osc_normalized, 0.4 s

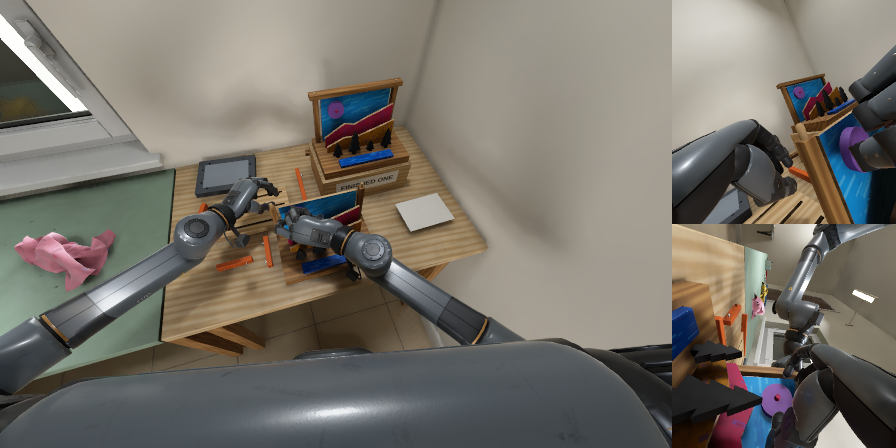R 468 62 134, 87 31 -39, -16 92 36, 30, tips 17 15 108, 27 78 109, 6 44 75, -13 40 67. L 547 139 113, 42 -46 -78, -81 20 -55, 13, tips 17 -32 124, 25 -62 125, 6 -61 125, -13 -41 67. Base. Head -4 57. Camera 119 -5 638, 54 -4 -84, -8 -100 0

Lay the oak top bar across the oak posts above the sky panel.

[0.000, 0.000, 0.000, 0.000, 0.000, 0.000, 0.38, 0.000, 0.000, 0.000, 0.000, 0.000, 0.000, 0.000, 0.000, 0.000, 0.000, 0.000, 0.000, 0.000, 0.000, 0.000, 0.000, 0.000, 0.000, 0.25, 0.327, -0.356, -0.243, 0.053, -0.485, -0.156, 0.000, -0.508, -0.084, -0.035, -0.455, 0.318, 0.000, 0.000, 0.000, 0.000, 0.000]
